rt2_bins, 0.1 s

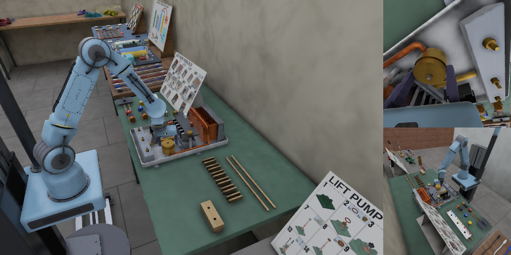R 480 63 56, 0 -1 -100, -96 29 0, 66. Base. Camera 284 -844 772, 30 77 -57, 92 -38 -3

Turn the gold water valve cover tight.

0 128 123 128 128 128 170 21 128 128 128
